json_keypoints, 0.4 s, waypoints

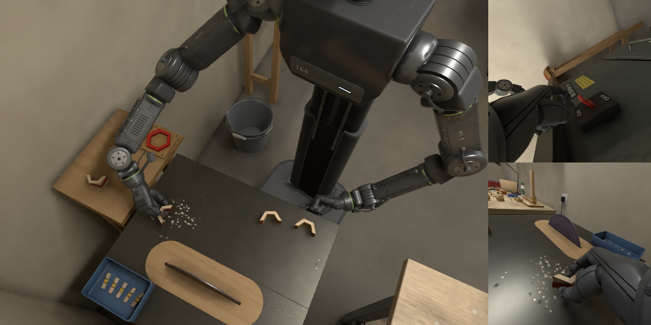R 536 -251 929, -29 41 -87, 76 64 5, 9, tips 13 24 105, 13 55 105, 5 36 62, -9 34 56, -18 33 50. L 272 121 820, 96 -14 -26, 14 99 0, 0, tips 28 -65 79, 24 -92 102, 4 -33 53, -8 -31 49, -19 -31 46. Base. Camera 691 181 1878, -39 -30 -87, -58 81 -2
{"right": {"points": [570.6, -300.2, 1032.6, 524.8, -260.6, 928.1, 546.9, -241.9, 929.4], "thumb": [12.9, 24.2, 104.8], "index": [12.8, 55.2, 105.4], "middle": [5.2, 36.3, 62.0], "ring": [-8.6, 33.8, 55.6], "little": [-18.1, 32.9, 50.0]}, "left": {"points": [157.2, 137.1, 851.5, 273.2, 130.8, 819.9, 270.4, 111.0, 819.9], "thumb": [28.0, -65.3, 79.3], "index": [24.4, -92.2, 102.3], "middle": [4.3, -33.5, 53.4], "ring": [-8.3, -31.4, 49.1], "little": [-18.6, -31.2, 45.8]}, "base": [0.0, 0.0, 0.000]}

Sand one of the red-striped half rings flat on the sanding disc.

{"right": {"points": [570.6, -300.3, 1032.7, 528.0, -257.8, 928.4, 543.6, -244.7, 929.3], "thumb": [12.9, 30.2, 104.8], "index": [12.8, 50.2, 105.4], "middle": [5.6, 35.9, 62.0], "ring": [-8.7, 34.2, 54.9], "little": [-17.3, 32.8, 49.6]}, "left": {"points": [157.0, 137.0, 851.6, 273.0, 130.7, 820.0, 270.2, 110.9, 820.0], "thumb": [27.7, -65.9, 79.0], "index": [24.5, -92.2, 102.3], "middle": [4.3, -33.4, 53.4], "ring": [-8.1, -32.1, 49.1], "little": [-17.6, -30.5, 46.0]}, "base": [-0.1, 0.0, 0.000]}
